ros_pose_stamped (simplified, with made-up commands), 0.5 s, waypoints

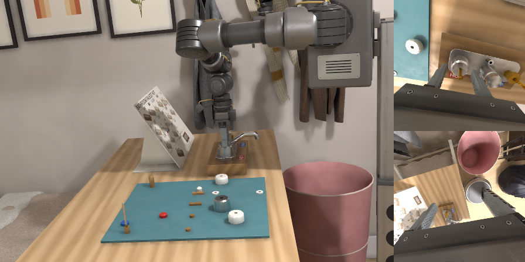R 380 -400 410, -1 0 -100, -97 -24 1, 110. L 450 55 112, 0 0 -100, 23 -97 0, 57. Base. Camera -57 1492 575, 38 -89 -26, -92 -37 -10
right_pose: {position: {x: 0.3805, y: -0.3999, z: 0.4099}, orientation: {x: 0.786, y: -0.618, z: -0.002, w: 0.002}}
right_gripper: {position: 0.1100}
left_pose: {position: {x: 0.4504, y: 0.0551, z: 0.1119}, orientation: {x: 0.993, y: 0.116, z: 0.002, w: 0.001}}
left_gripper: {position: 0.0573}
base: {forward: 0.0000, left: 0.0000, turn_left: 0.000}

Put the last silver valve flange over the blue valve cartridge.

right_pose: {position: {x: 0.3802, y: -0.3998, z: 0.4100}, orientation: {x: 0.786, y: -0.618, z: -0.002, w: 0.002}}
left_pose: {position: {x: 0.4282, y: 0.1405, z: 0.1575}, orientation: {x: 0.993, y: 0.116, z: 0.001, w: 0.000}}
base: {forward: 0.0002, left: 0.0000, turn_left: 0.000}
